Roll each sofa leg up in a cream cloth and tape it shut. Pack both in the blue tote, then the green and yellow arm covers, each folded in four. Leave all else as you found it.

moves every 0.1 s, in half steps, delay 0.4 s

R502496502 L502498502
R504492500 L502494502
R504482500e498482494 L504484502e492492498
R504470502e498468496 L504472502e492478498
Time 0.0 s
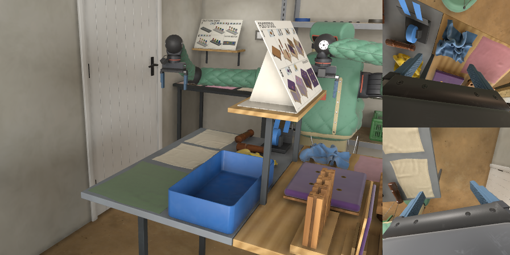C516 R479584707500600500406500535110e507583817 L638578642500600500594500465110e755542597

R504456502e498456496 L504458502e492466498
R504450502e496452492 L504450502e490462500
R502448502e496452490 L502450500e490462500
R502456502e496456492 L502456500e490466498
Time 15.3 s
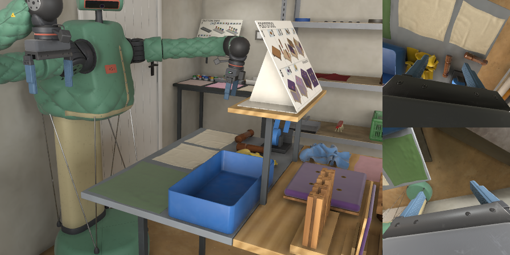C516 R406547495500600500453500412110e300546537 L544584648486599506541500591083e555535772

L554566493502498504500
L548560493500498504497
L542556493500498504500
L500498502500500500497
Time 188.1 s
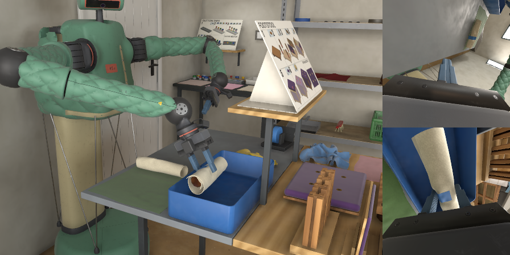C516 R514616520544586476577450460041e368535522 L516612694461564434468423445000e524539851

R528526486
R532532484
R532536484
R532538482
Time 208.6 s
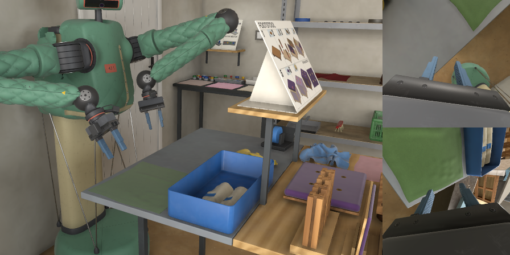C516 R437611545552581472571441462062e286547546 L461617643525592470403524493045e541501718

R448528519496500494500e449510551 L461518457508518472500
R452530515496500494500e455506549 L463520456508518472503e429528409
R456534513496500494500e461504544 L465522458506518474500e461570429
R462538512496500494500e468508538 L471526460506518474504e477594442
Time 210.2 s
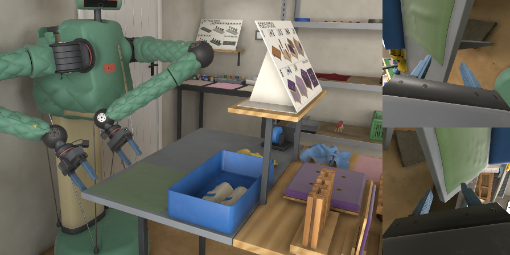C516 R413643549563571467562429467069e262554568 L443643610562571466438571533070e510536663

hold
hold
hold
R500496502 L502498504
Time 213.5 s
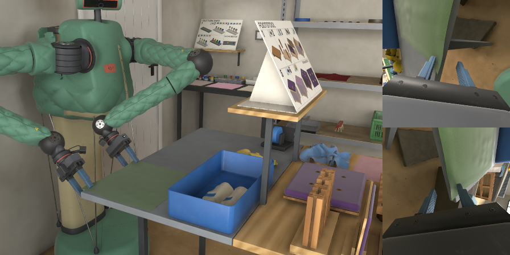C516 R409649551563570466562429467051e268543561 L441649611563570466438571533051e509545662

R502494498502500502494 L504494500502500502495
R504490498502500502495 L506490498502500502495
R502494498502500502495 L504490500
R502492500 L504492502
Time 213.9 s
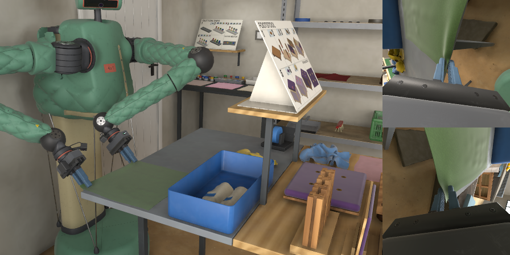C516 R410645551563570466562428467011e268542561 L442645611563570466438571533011e510542663

L502494504
hold
R498496502
hold
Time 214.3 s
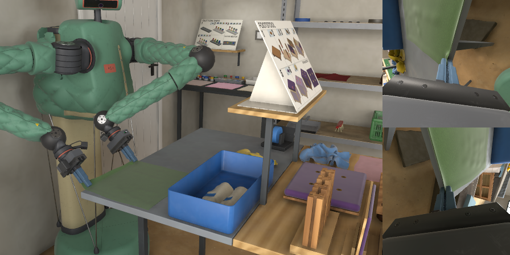C516 R411644550563571467562429467002e268541561 L443644610562571466438571534003e511541664

hold
hold
hold
hold
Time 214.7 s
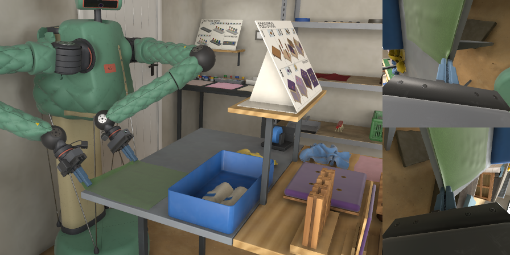C516 R411643550562571467562429466002e268541560 L443643610562571467438570534002e512541664

hold
R498496502
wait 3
R496492498 L496492500
R492484496 L494484496
R488478490500500502500 L488480490
R482478484502500504500 L482478484502500502500
R478478480502500506500 L478476480502500506500
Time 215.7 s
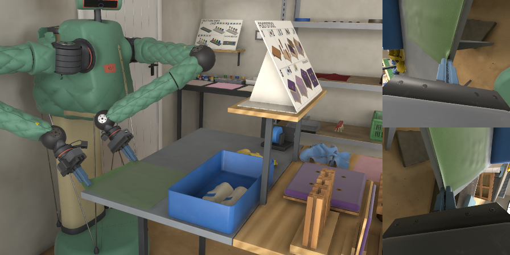C516 R411643550562571467562429466002e268541561 L443643610562571467438570534002e512541664

R476474480504500508500 L476474480504500508500
R474468484506500512500 L476470486506500512500
R472462488508500514500 L474462490508500516500
R478456498508500518500e506448502 L478456498510500518500
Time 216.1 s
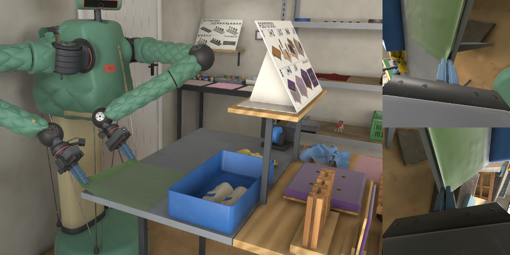C516 R408640548561572468564431466002e266537563 L441640608561572467437570535002e510539663

R482454504510500520500 L482454504510500518500
R484452508510500520500 L484452508510500520500
R488452512510500520500 L488454510510500520500
R494456510510500518500 L492456510510500518500
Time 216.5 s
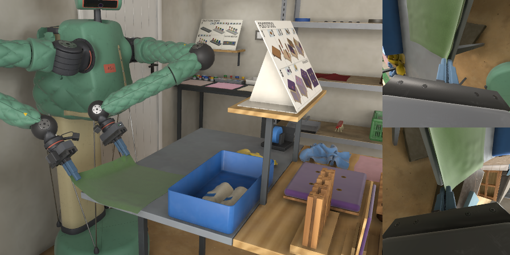C516 R403634543555578471569438463002e264526566 L435634604555578471431562537002e511538664

R496460508510500516500 L496460508510500516500
R498470506508500514500 L500470506508500512500
R500476504506500510500 L502478504506500510500
R502486504 L500486504
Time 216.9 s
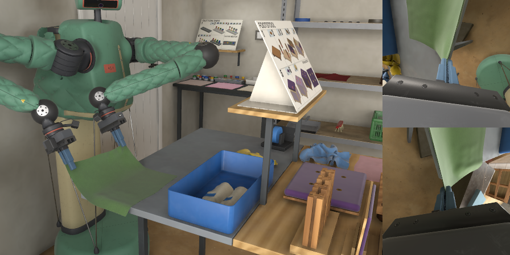C516 R399624544543587477577451459002e266515567 L432624605542588477423548542002e517537669

hold
hold
hold
hold
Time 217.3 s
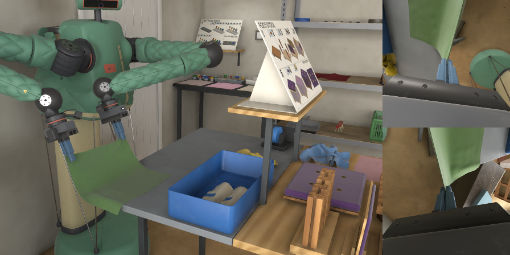C516 R399618545534592482582462457002e267512566 L432618605533593482419538544002e521537674

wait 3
R502496508 L500496510
R504494516 L502494520
R508490522e506514490 L502492526
R508490526500500502500e506516488 L502490528
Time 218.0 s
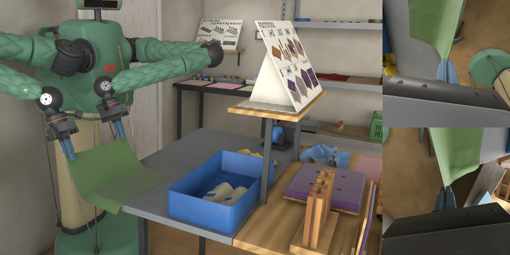C516 R399617545534593483582462457002e268512566 L432617606533593482418537544002e521537674

R508490526 L500490528500498502500
R508490522502500504500 L500490526502498502500
R506492516 L500492520502500504500
R504494510502500504500 L498492514502500504500
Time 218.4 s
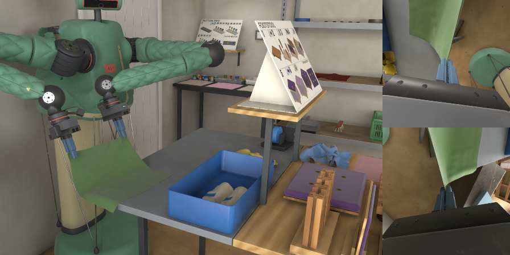C516 R401616549533593482582462457002e268512566 L432616609533593482418537544002e523537676

R502494506 L498494508502500502500
hold
hold
hold
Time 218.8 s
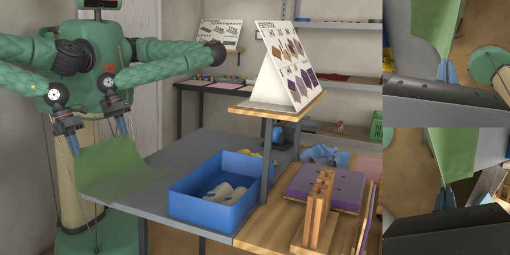C516 R402615552531594483583465456002e269514564 L432615614530594483417535544002e525536678

hold
L500498504
hold
L498498504
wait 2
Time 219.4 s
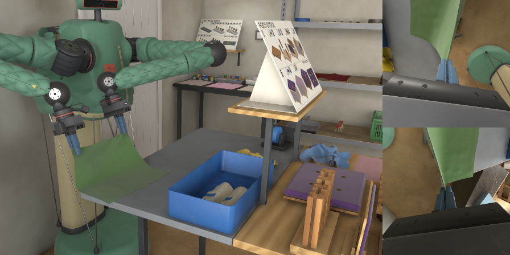C516 R402615553530594484583465456002e269514563 L432615614530594484417534544002e525537679

hold
R502492500504504506500 L508492496502504506500
R504488496506506512500 L516488490506506510500
R508488492508508516500 L526488482510508516500
R512488488512510518500 L530488476512508518500
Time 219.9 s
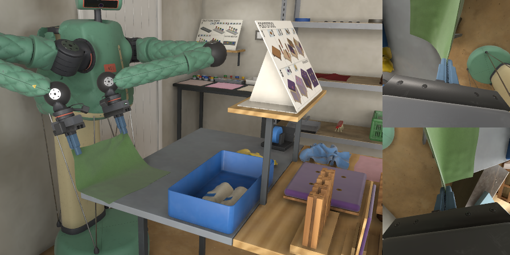C516 R402615553530594484583465456002e269514563 L432615614530594484417534544002e525537679

R514488486514510522500 L536488472512510522500
R514488486514510522500 L538488472514510522500
R520488484514508524500 L542488471516508522500
R524492482516506524500 L544492469516506522500
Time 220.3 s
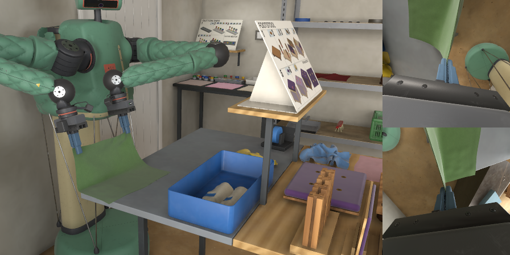C516 R404613551521597487583475450002e273516560 L436613611521597488417524550002e529538683

R530500478518504524500 L546500469516504524500
R534506476518502526500 L548508469518502526500
R538516474518500526500 L544516469518500526500
R540524473518500526500 L542524471518500526500
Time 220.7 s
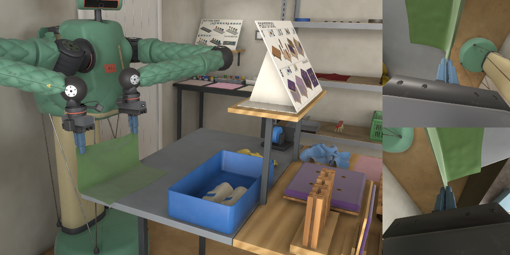C516 R408611547504600497582495443002e282523550 L445611604504600498418504557002e534542691

R542532473518500526500 L542534473518500526500
R540538475518500526500 L540538475518500524500
R534542478516500524500 L534542478516500522500
R530544480514498524500 L528546480516500522500
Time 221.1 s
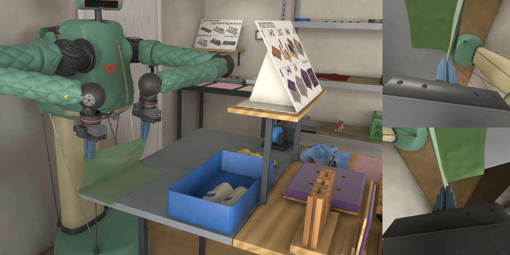C516 R416614541485598512580519443002e297535539 L455614596484598512420480557002e536551694

R526546482514498522500e578558479 L524546484514500520500
R522546486514500520500 L522546486514500518500
R518540490510500514500 L518542490510500514500
R514540492506500512500 L514540492508500512500
